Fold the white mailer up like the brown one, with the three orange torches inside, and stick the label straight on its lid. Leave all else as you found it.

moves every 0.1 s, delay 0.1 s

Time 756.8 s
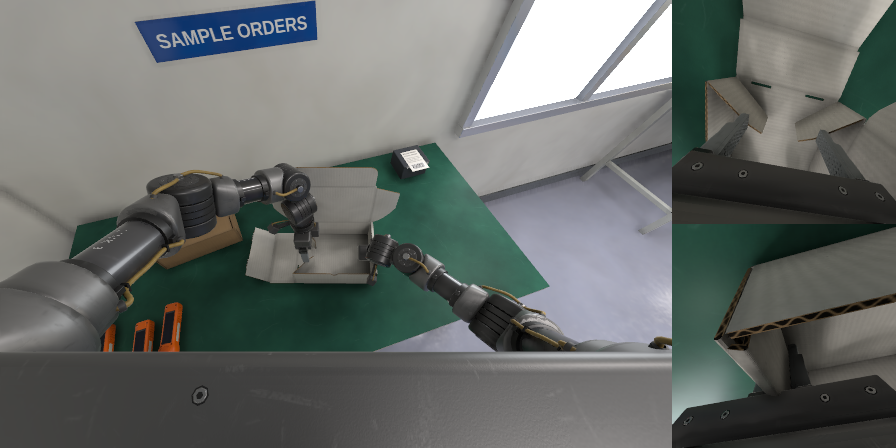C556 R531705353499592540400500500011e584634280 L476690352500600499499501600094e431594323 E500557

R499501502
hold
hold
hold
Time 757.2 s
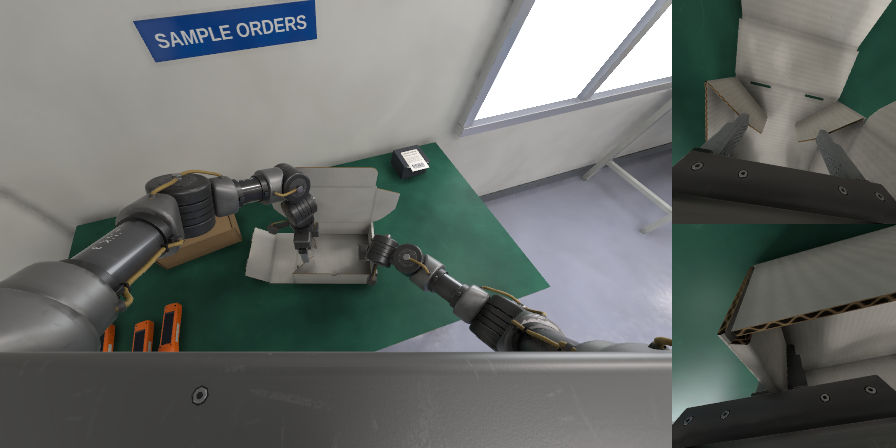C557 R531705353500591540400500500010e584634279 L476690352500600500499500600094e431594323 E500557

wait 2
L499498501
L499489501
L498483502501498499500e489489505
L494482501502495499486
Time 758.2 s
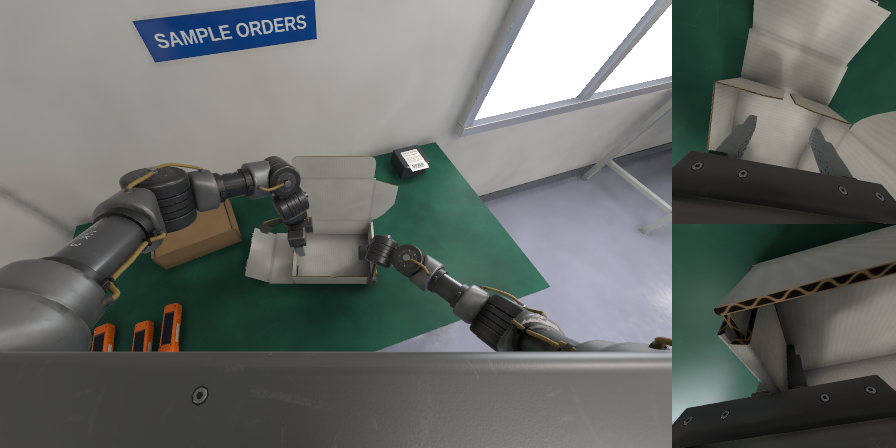C557 R531705352500591541400500500009e584634278 L470682351502600505483496599068e417591322 E500557

L473497498505480498500
L473496499506481498488
L473496499506481498500
L473497498505480497490
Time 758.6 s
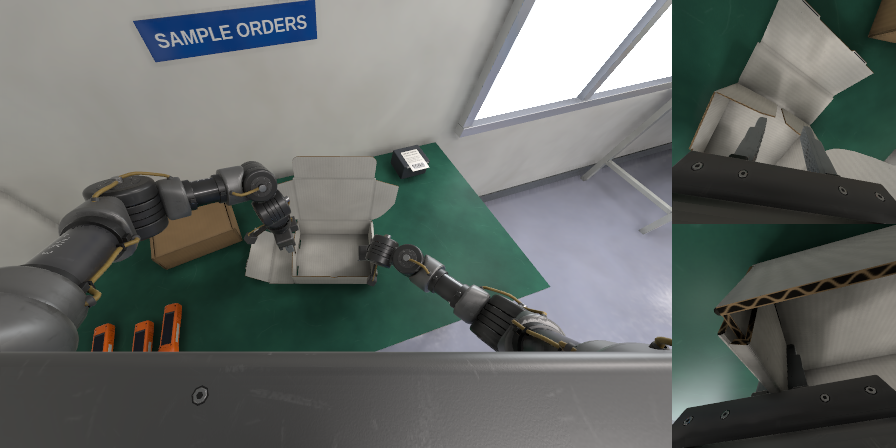C557 R531705352500591541400500500009e584634278 L461681350502599512461490592042e407592318 E500557

L474498499505480497500
L474500499504481496493
L474502501504481495500
L475504502504481493495
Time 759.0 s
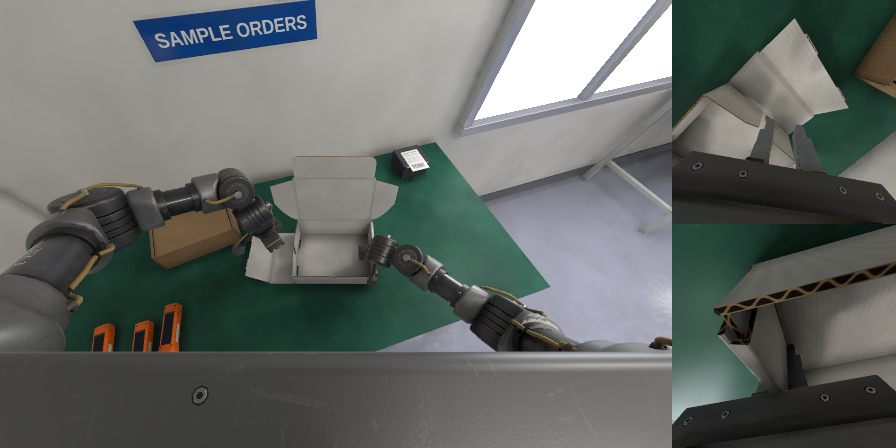C557 R531705352500591541400500500009e584633278 L451679349502598519438486577025e396593312 E500557

L476506502504481492500
L477506503504482491495e473502479
L478507504503482491500
L478507504503482491496
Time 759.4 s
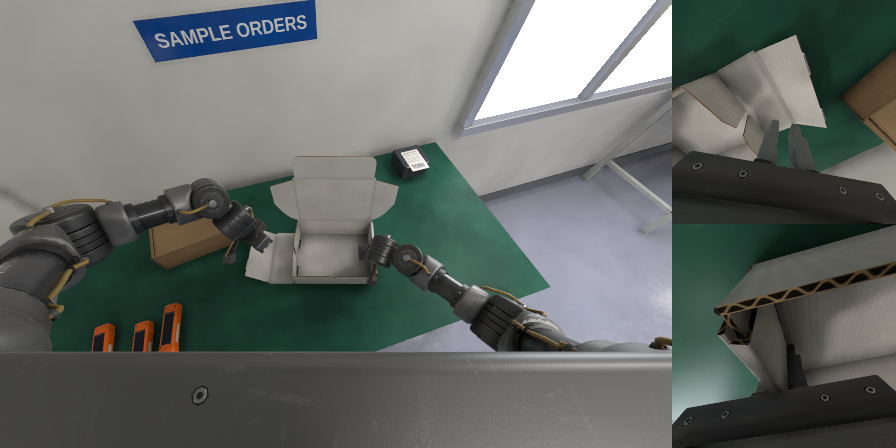C557 R531705352500591541400500500009e584634278 L441681350506597525419490558015e385595304 E500557

L478507504503482491500
L478507503504482491497
L478508503504482490500
L478508503504482490493
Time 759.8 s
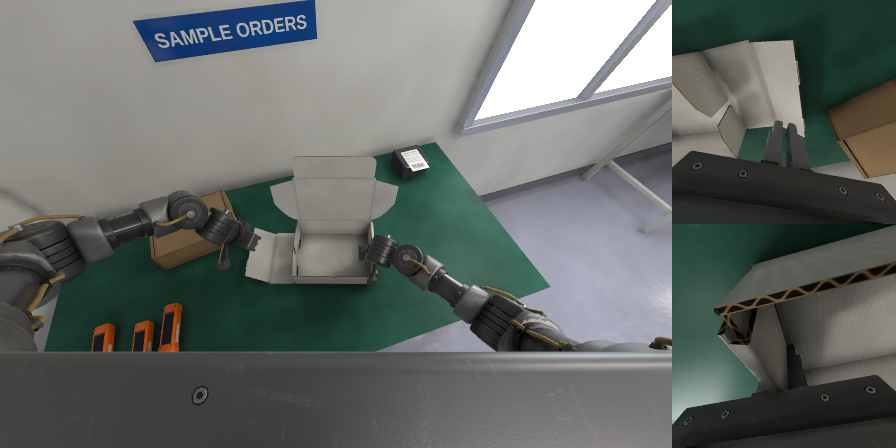C557 R531705352500591541400500500009e584633278 L432684351511594533406499533007e375597293 E500557

L477509504503482491500
L479512504503483491500
L486524503503487493500
L493537502502491495500e507517491
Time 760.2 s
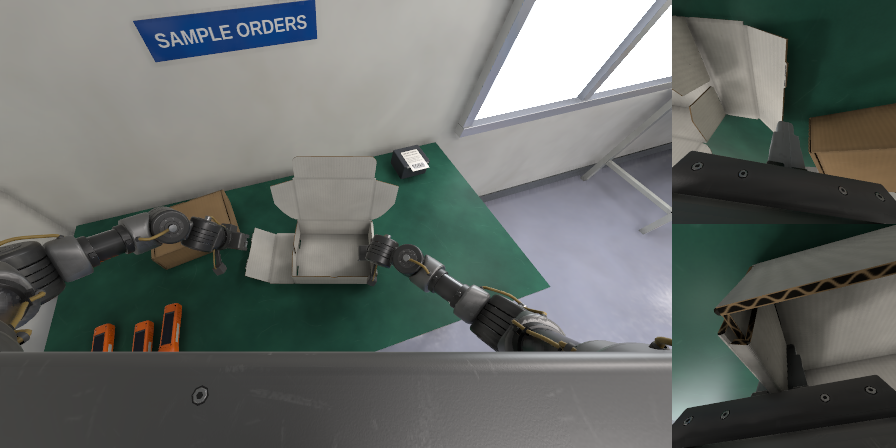C557 R531705352500591541400500500009e584633278 L424687352514591539401509513000e371598287 E500557

L501546501
L504545501
R499503501502500500500 L505530500
hold
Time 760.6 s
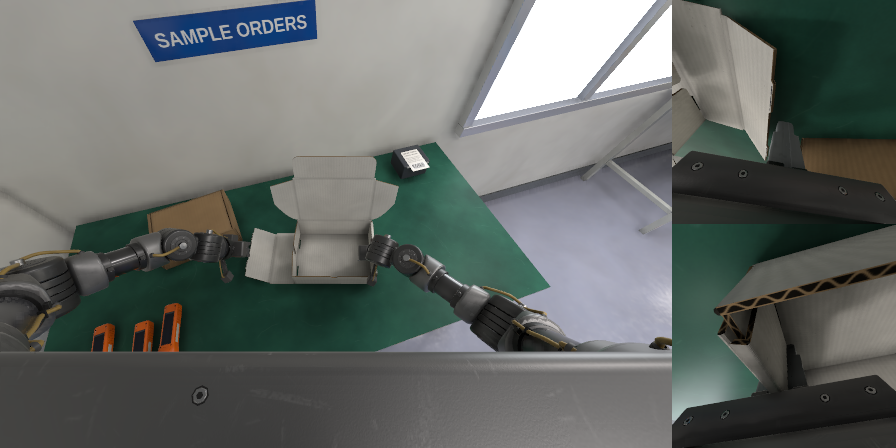C557 R531705352500591541400500500009e584633278 L423704352514590541401513505000e377607285 E500557

L500502500
hold
L500501500
hold
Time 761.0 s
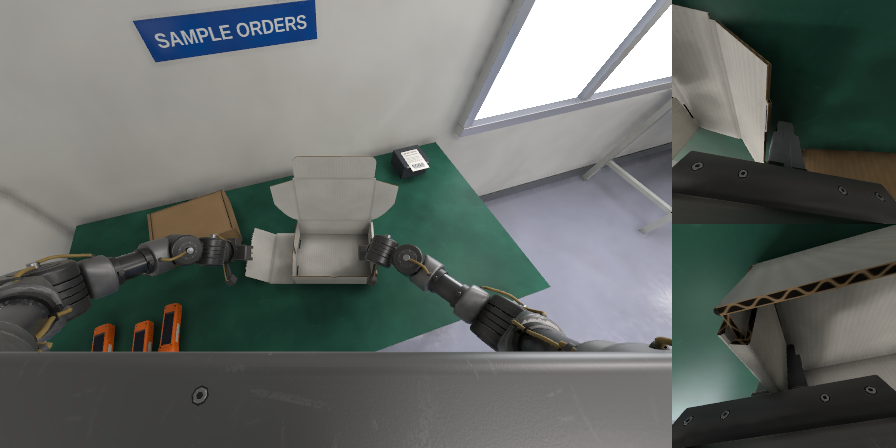C557 R531705352500591541400500500009e584633278 L424706352514590541401513506000e378608285 E500557

hold
L501499501
hold
L500499500
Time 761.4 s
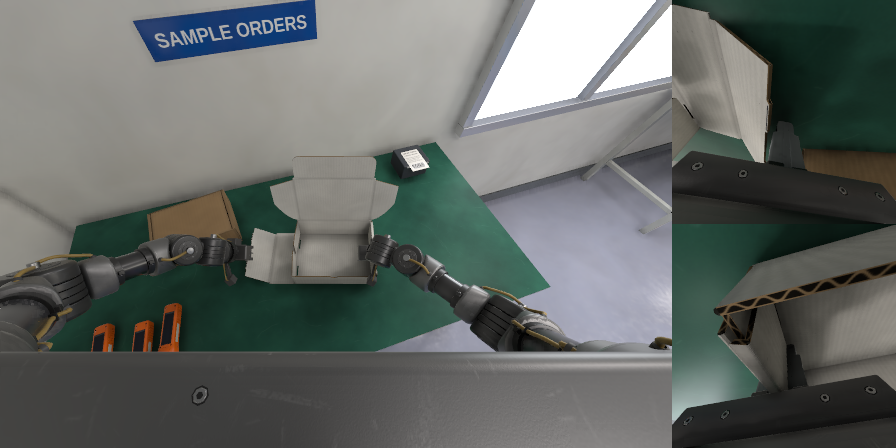C557 R531705352500591541400500500009e584633278 L424705352514590541401513506000e378607285 E500557

hold
hold
hold
L499502499500499500500
L499503498
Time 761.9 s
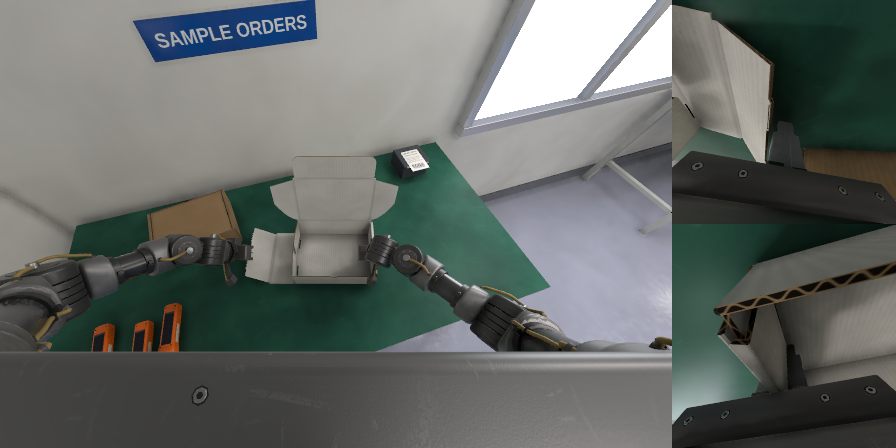C557 R531705352500591541400500500009e584633278 L424705352514590541401513506000e377607285 E500557

L505501498500501496500
L512496500500504492500
L516491501500506487500
L518486501500507485511
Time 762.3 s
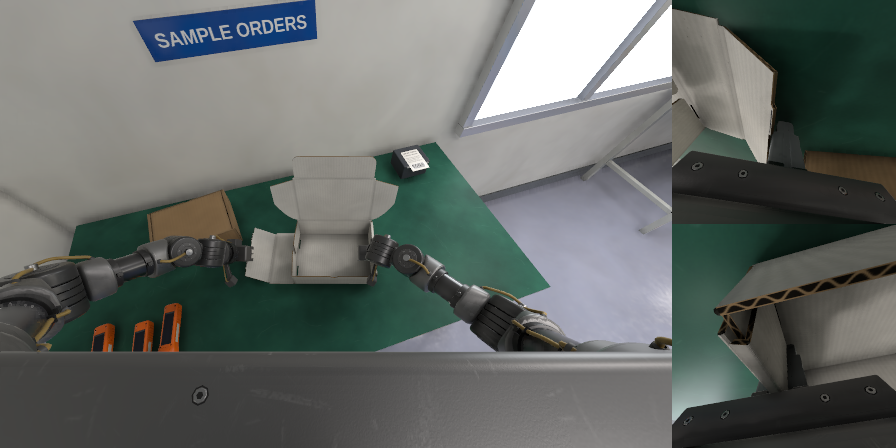C557 R531705352500591541400500500009e584633278 L426705351521589541402520508000e377607283 E500557

L519482501500506485500
L520479502500505488540
L519477503500504492531e495491504
L519477504500502496540e497491507
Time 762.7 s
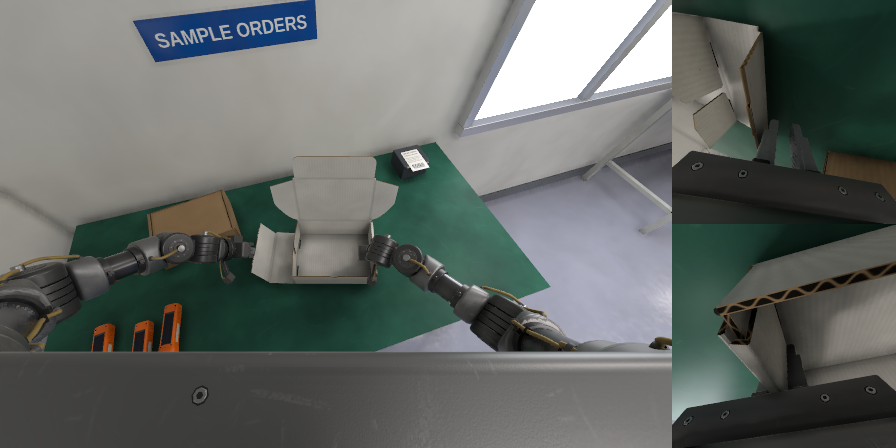C557 R531705352500591541400500500009e585633278 L433699352538584539408535515025e375606283 E500557

L523476504500501498540
L529476505500500499527
L536478504500500501500
L542483503500499502500
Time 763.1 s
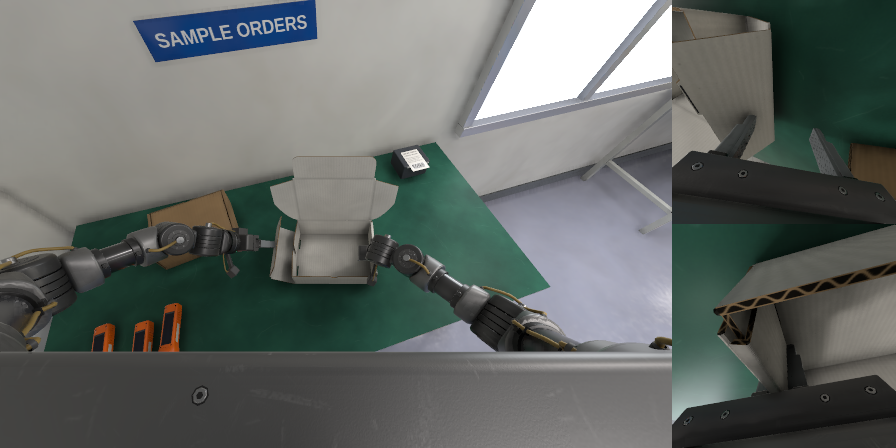C557 R531705352500591541400500500009e585633278 L443688353542582539409539516080e375603287 E500557

L547492501500499502500
L547500501500499502494
L543506501500499502500e530513515
L537509500500499502500e528511513
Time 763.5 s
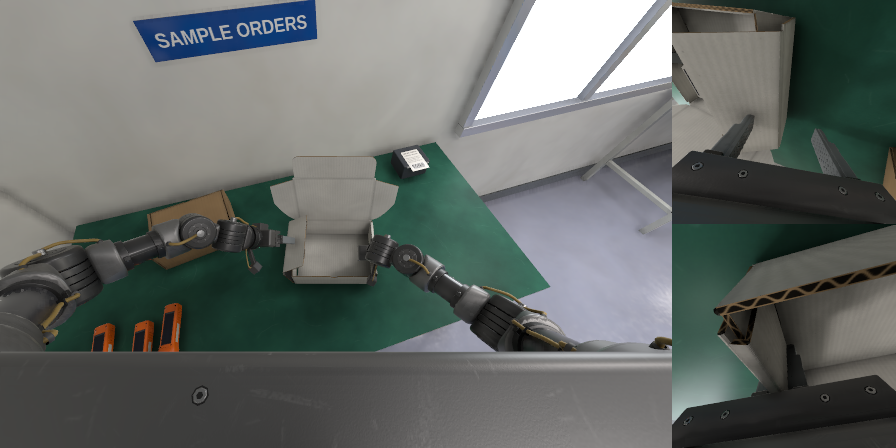C557 R531705352500591541400500500009e584633278 L460685354539583539408536516075e385608293 E500557

L523508500500499502500
hold
hold
hold
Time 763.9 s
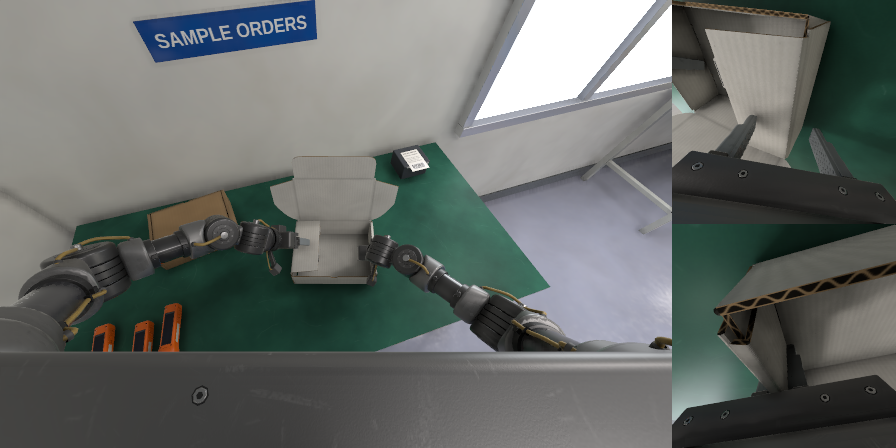C557 R531705352500591541400500500009e584633278 L468687354537584540407534515074e390610295 E500557

hold
hold
L508505499500498504491
L514509498500496509480
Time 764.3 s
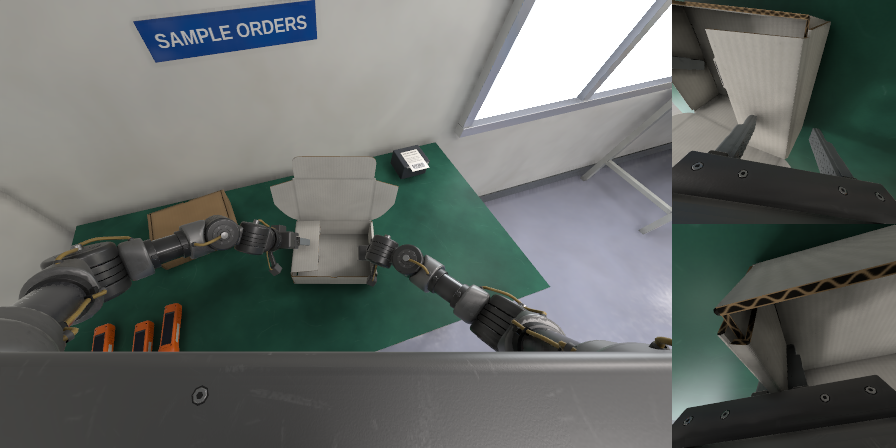C557 R531705352500591541400500500009e584633278 L468687354538584540407535515074e390610295 E500557

L514512497499494513500
L505512497499493517483
L499513498500492518500
L500516497500493517493
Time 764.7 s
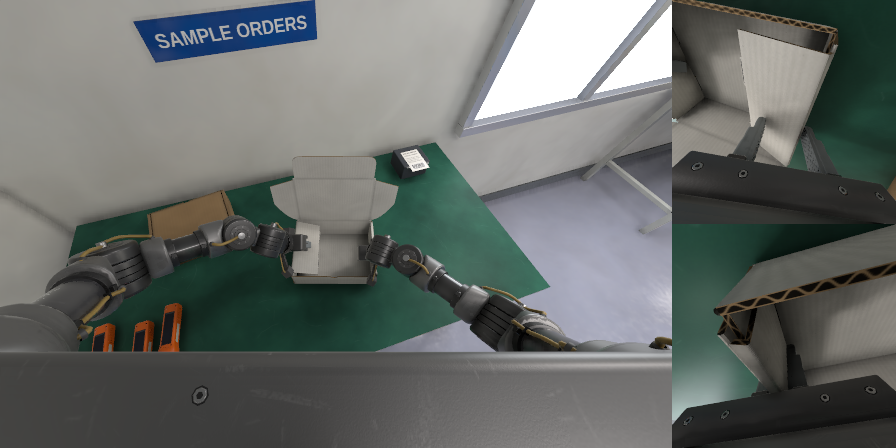C557 R531705352500591541400500500009e584633278 L471691353518589542402517506048e401613299 E500557

L498521498499494513500
L499524498499496508490e521507503
L498527499e512504501
L500527499499500499490e507503500
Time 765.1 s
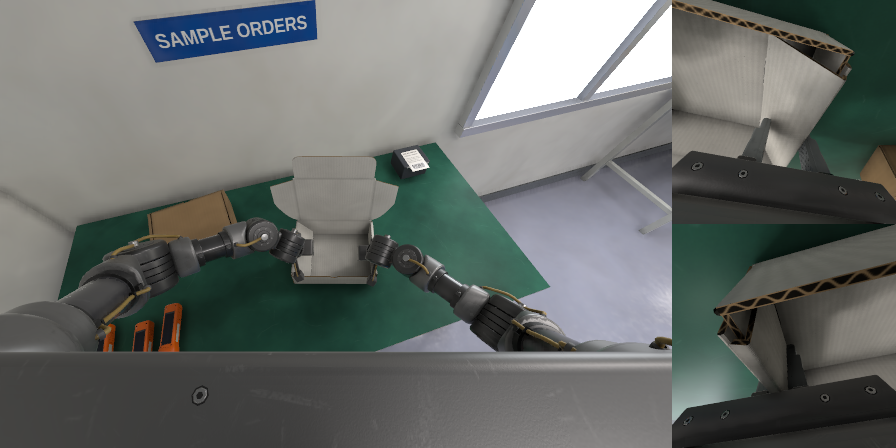C557 R531705352500591541400500500009e584633278 L469697352499590543400500499034e409616300 E500557

L496519499499500499482
L495510499499500500490
L497506499499500499490
L498505499499500499491
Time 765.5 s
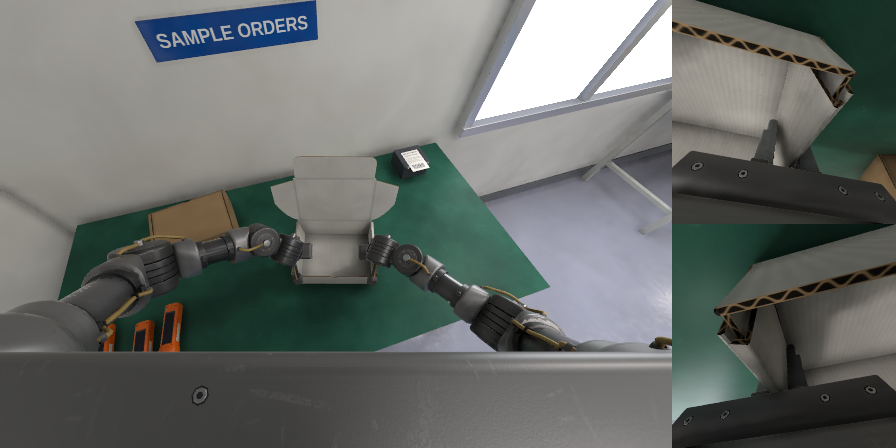C557 R532705353500591541400500500009e585633279 L468702353499590543400500499019e409616300 E500557

hold
L501503499500500500494
hold
hold
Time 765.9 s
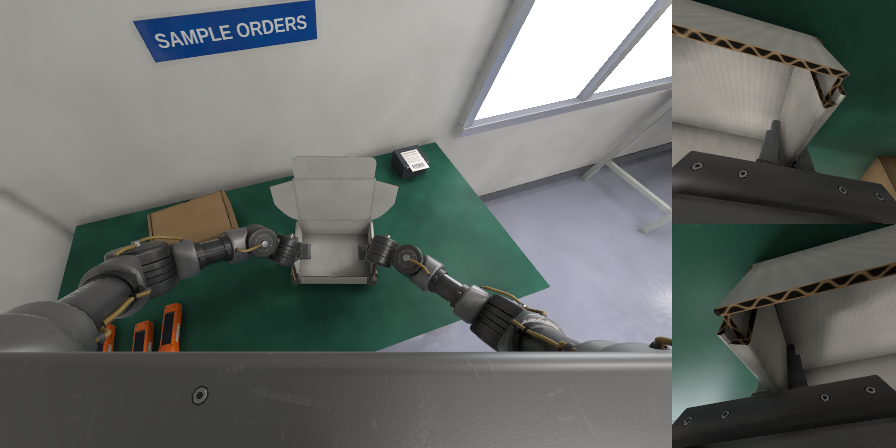C557 R531705352500591541400500500009e585633278 L467702352500591542400500498012e408616300 E500557

hold
hold
L502503499499500500505
L502505499499500500510
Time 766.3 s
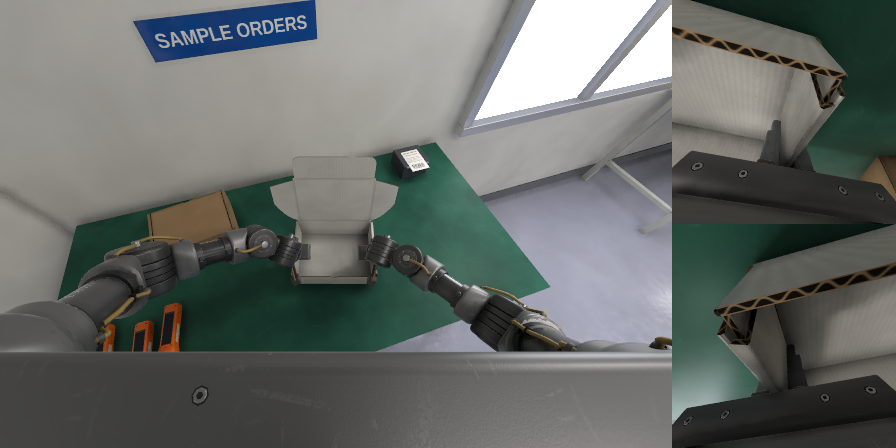C557 R531705352500591541400500500009e585633278 L466702352499590543400500499011e408616299 E500557

L502507499
hold
L499500501500500500495
L499497501500500500488
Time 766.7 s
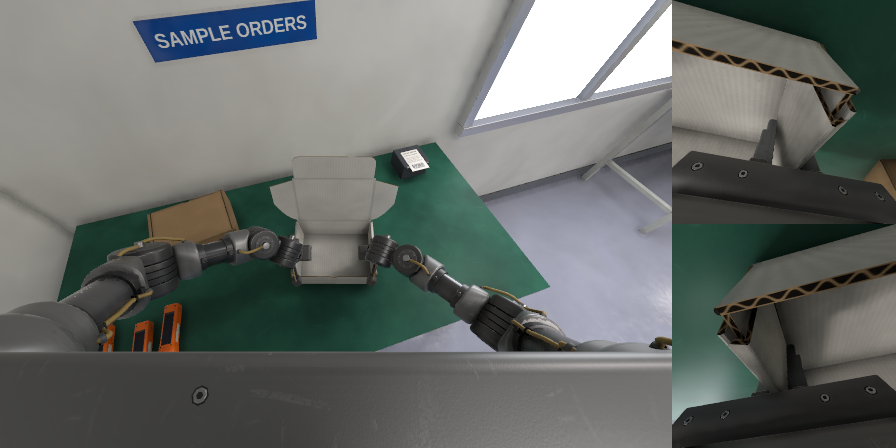C557 R531705352500591541400500500009e584633278 L467704352500591542400500499021e409616299 E500557

L499496501
hold
hold
hold
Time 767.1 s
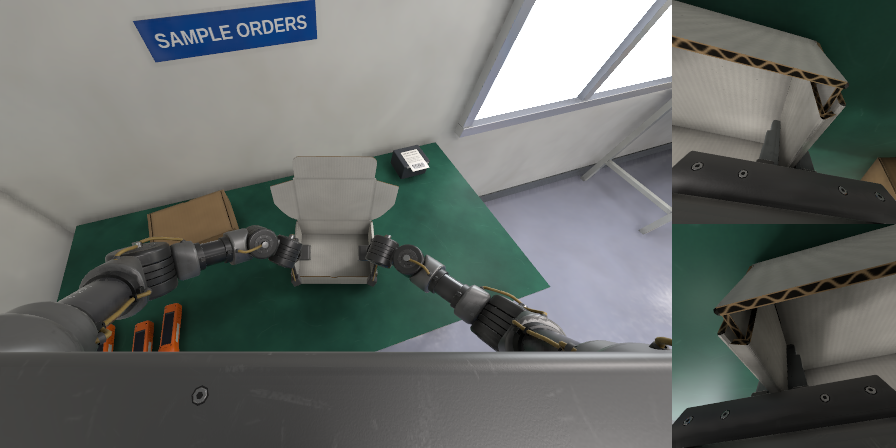C557 R531705352500591541400500499009e585633278 L467703352499591542400500499011e408616299 E500557

L502499501500500499497
hold
hold
hold
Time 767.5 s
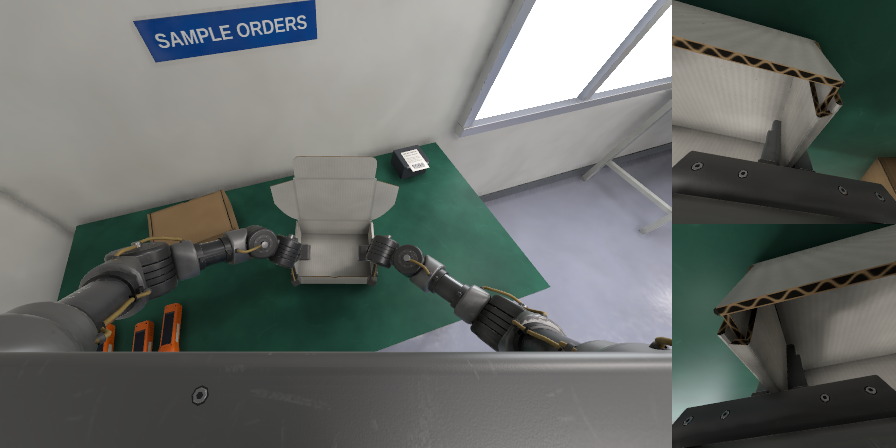C557 R531705352500591541400500499009e585633278 L466703352500591542400500499010e408616299 E500557

L503500501
L503504501500500499496
L503508501500500499508
L503511501
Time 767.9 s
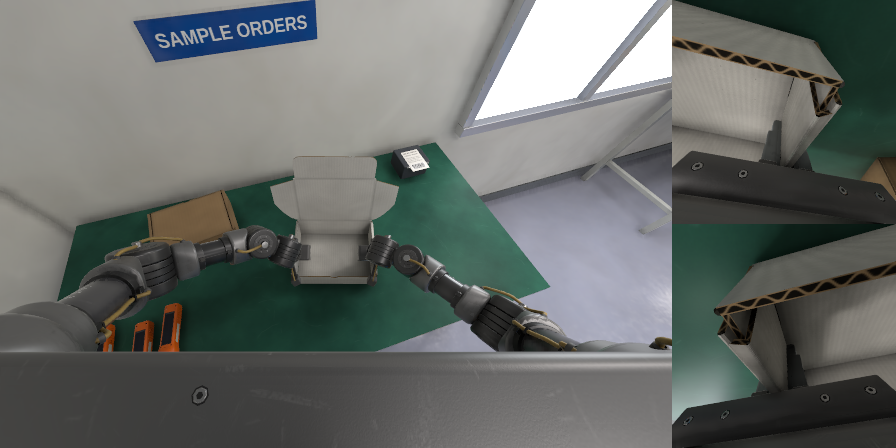C557 R531705352500591541400500500009e585633278 L466704352499591542400500499009e409616299 E500557

L503515501
L503519501
R499504501 L503520501
L503519501
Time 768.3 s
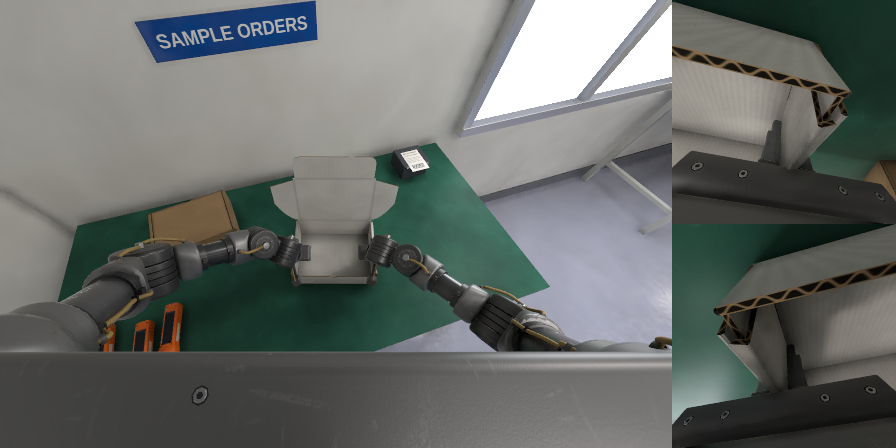C556 R531705353500591541400500500009e584633280 L466705353499591541400500499010e410617300 E500557

hold
hold
L502517502502500499510
L502517502502500499505
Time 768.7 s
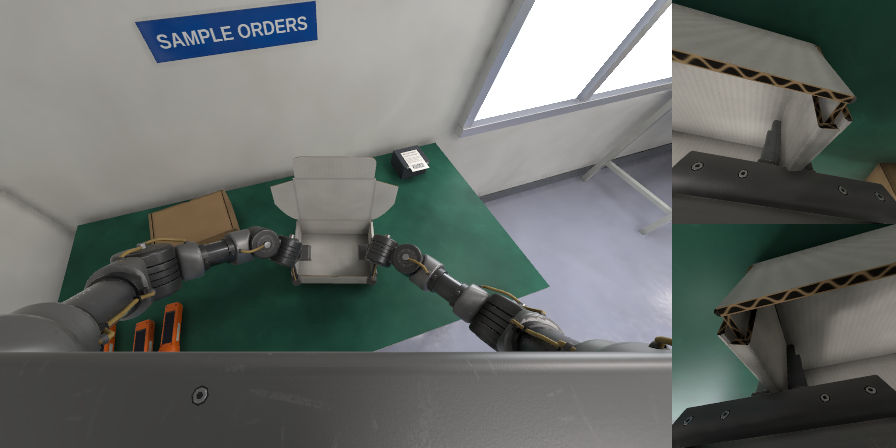C556 R531705354500591541400500500009e584633280 L466706353499591540400500498010e410617300 E500557

hold
L502516502
L502516502503500501500
hold
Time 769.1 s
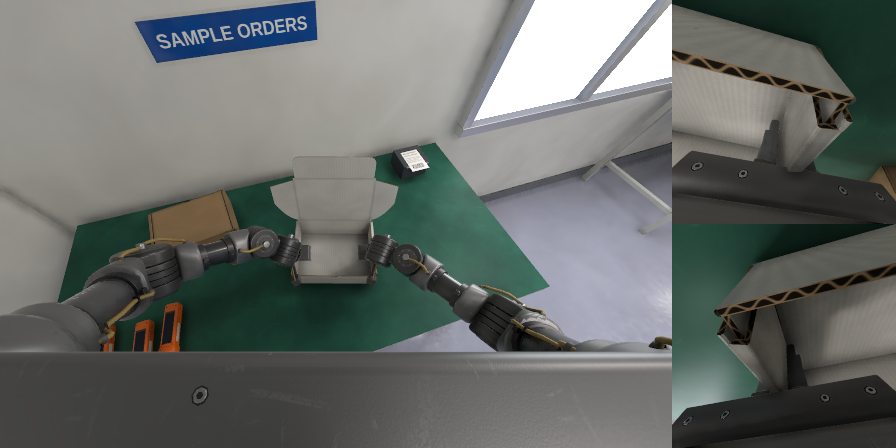C556 R531705354500591541400500500009e584633280 L467706352501592539400502499015e410617300 E500557

hold
hold
hold
hold
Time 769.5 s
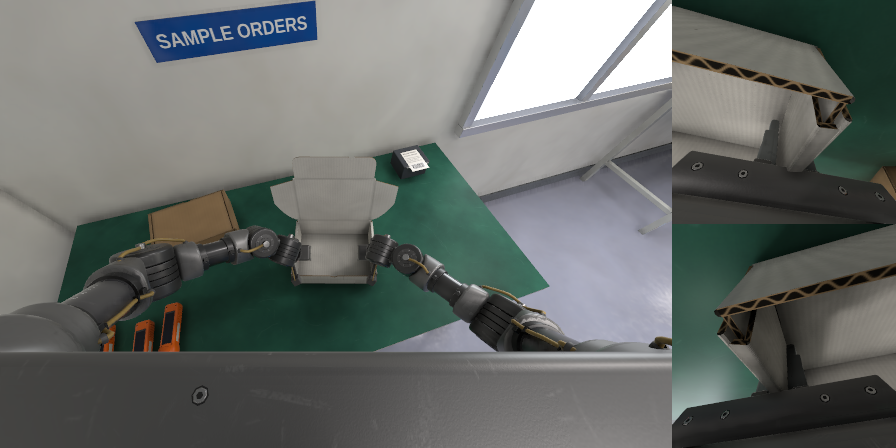C556 R531705353500591541400500500009e584633280 L467706352501592539400502499015e410617300 E500557

R499503501502500500506 L501514503
R500502501 L501506503
R500501501502499500500 L501499503e499498502
L501498503
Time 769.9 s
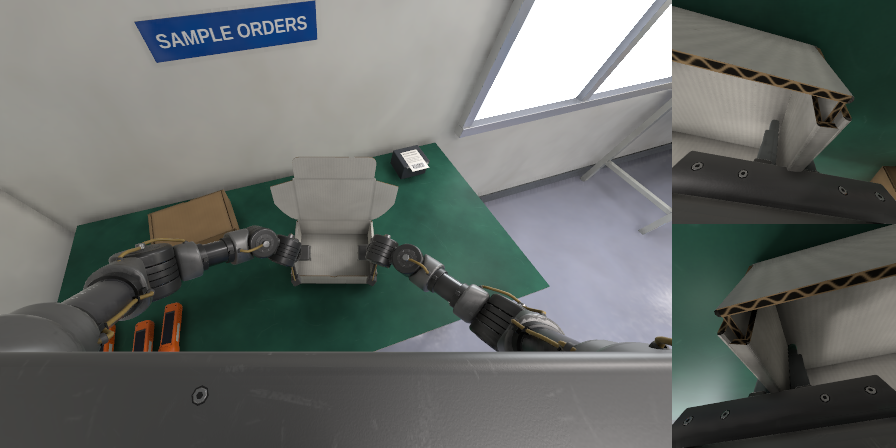C556 R531704353500591541400500500015e585633279 L467706352501592539400501499015e409617299 E500557

hold
R501502500 L501501501
R501502500
hold
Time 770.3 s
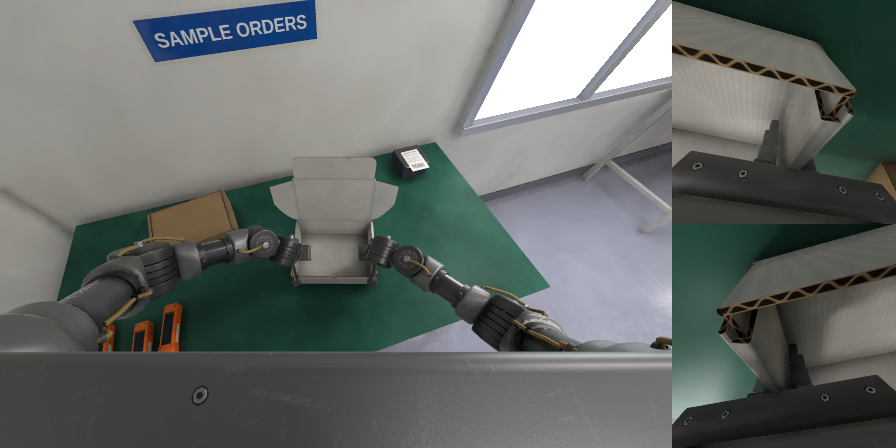C557 R531704352500591542400500499015e585633278 L467705352500591541400501499015e409616299 E500557

hold
hold
R500502500500500500503 L500501500501500500503
R500501499500500500506 L500500500501500500506
hold
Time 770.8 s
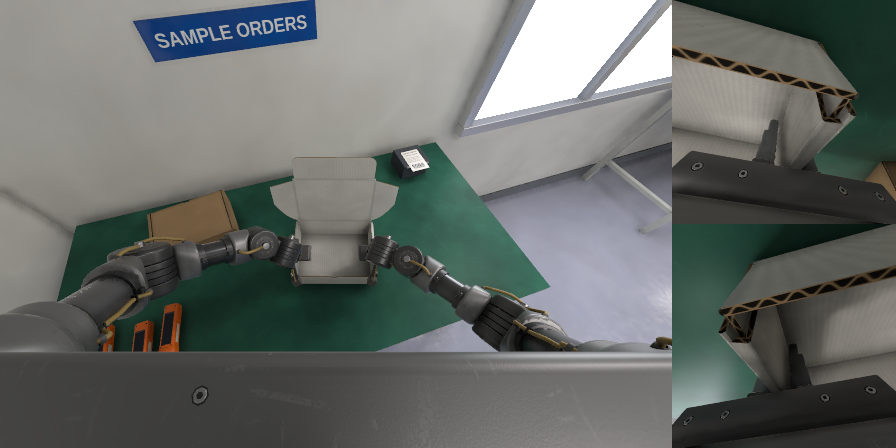C557 R531704352499591542400500499021e585633278 L467705352500591542400501499021e409616299 E500557

R500500499500500500495 L500499500500500500495
R500497499 L500497500
R500494499 L500494500
L500495500
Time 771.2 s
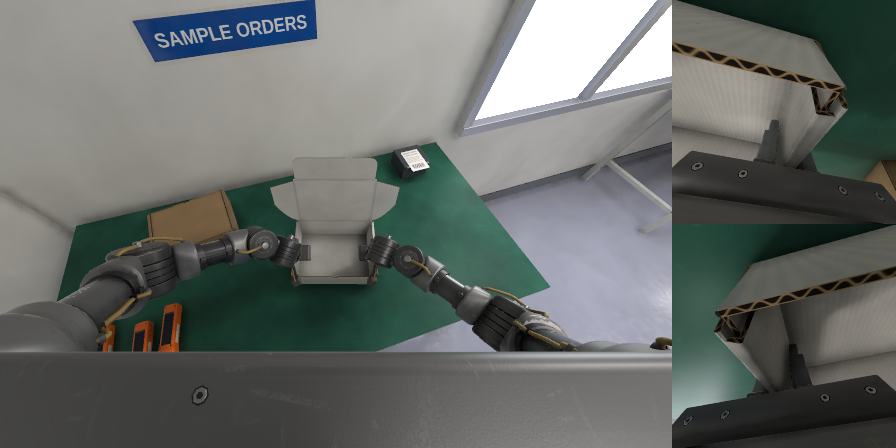C557 R531703352499591542400500499016e586633277 L467704351500591542400501499016e408616299 E500557

hold
L500500500
R500500500500500500492 L500500500500500500492
hold
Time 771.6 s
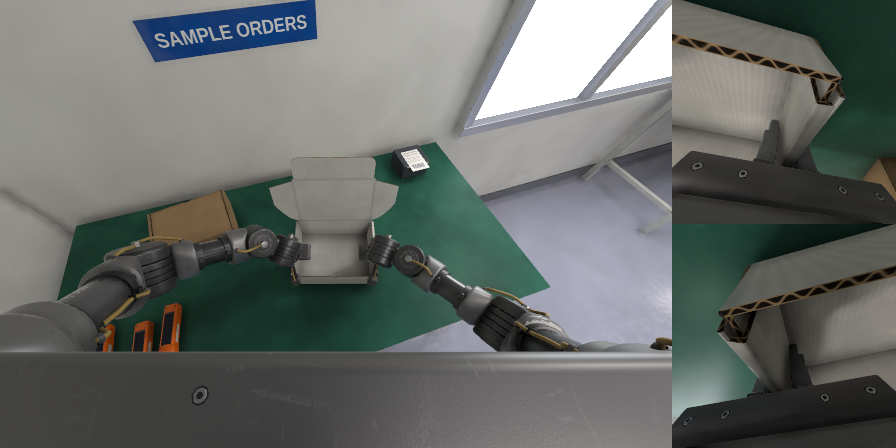C557 R532703352500591542400500499010e586633277 L467703351500591542400501499010e408616299 E500557

R498499500501500500500
hold
hold
hold
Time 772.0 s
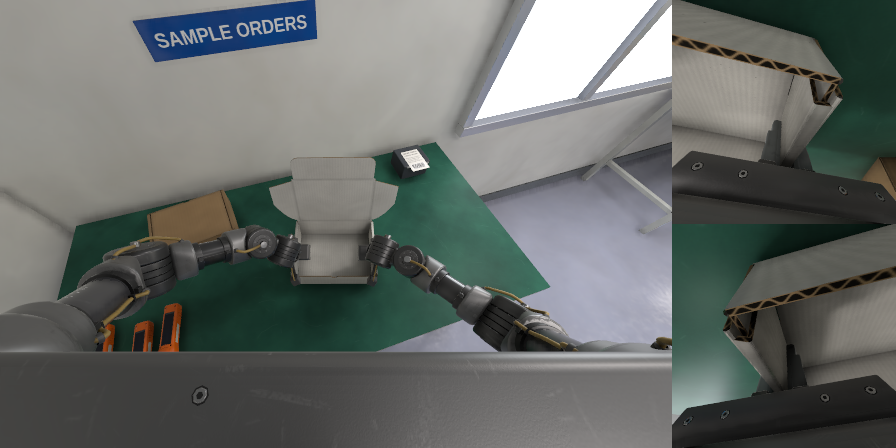C557 R532703352501591542400501500009e586633277 L466703351500591542400501499010e408616299 E500557

R498504500 L501505500
R498508501 L501509500
R498511501 L500513500
R497513501 L500517500
R497518501e497499505 L500519500
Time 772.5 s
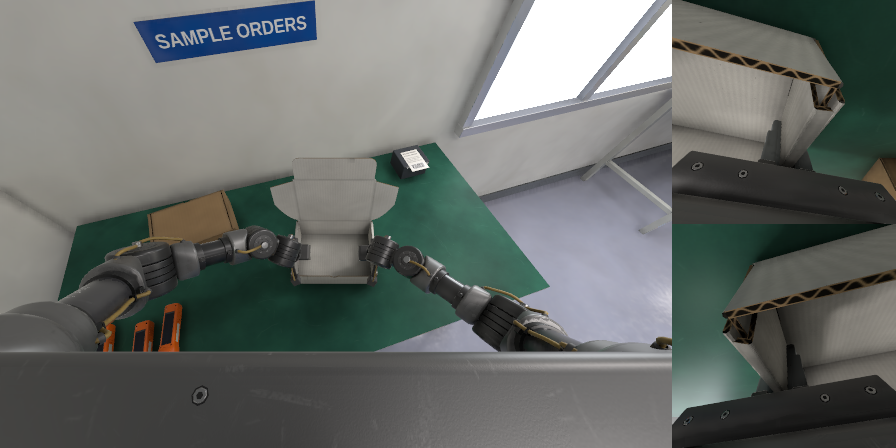C556 R531704353500590543400500499009e585633279 L466705353500591542400500499010e409617300 E500557

R497520501 L500519500
R497520501 L500519500
hold
hold
